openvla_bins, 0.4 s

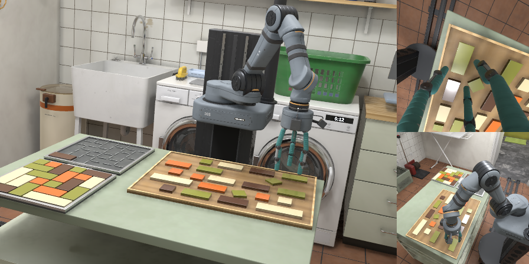R 306 116 1580, -10 96 28, 72 26 -65, 71. Camera 573, 9 -96 -27

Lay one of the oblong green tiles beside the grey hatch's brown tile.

144 134 129 127 132 130 142
